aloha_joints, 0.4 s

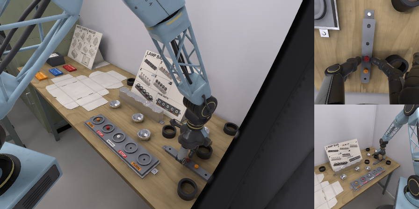R joints 58 37 9 112 -10 31 -17, 441 -474 890, 1 0 -100, 90 -43 1, 26, tips 0 -26 176, 30 124 157, 0 24 178, -30 125 157. Torso joints 529. Camera -55 -470 1487, 79 22 -58, 30 -95 4
[1.021, 0.652, 0.156, 1.962, -0.177, 0.536, -0.302, 0.17, 0.000, -0.026, 0.176, 0.030, 0.124, 0.157, 0.000, 0.024, 0.178, -0.030, 0.125, 0.157, 0.529]

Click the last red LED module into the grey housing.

[1.015, 0.653, 0.152, 1.966, -0.179, 0.525, -0.297, 0.17, 0.000, -0.026, 0.176, 0.030, 0.124, 0.157, 0.000, 0.024, 0.179, -0.030, 0.125, 0.157, 0.529]
